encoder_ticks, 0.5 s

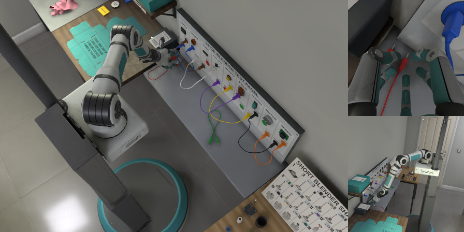R joints -41 90 68 72 -32 77, 642 335 57, 68 -8 -73, -33 -92 -21, 44, tips 0 -30 147, 29 -9 147, 17 24 146, -18 24 147, -29 -10 147. Torso joints 956. Base. Camera -69 -649 1692, 25 38 -89, 75 -66 -7
1587,3075,2819,2868,1689,2922,44,0,-30,147,29,-9,147,17,24,146,-18,24,147,-29,-10,147,956,0,0,2048

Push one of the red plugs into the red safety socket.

1606,3138,2730,2892,1704,2874,45,0,-30,146,28,-9,147,17,24,146,-18,25,147,-29,-10,147,956,0,0,2048
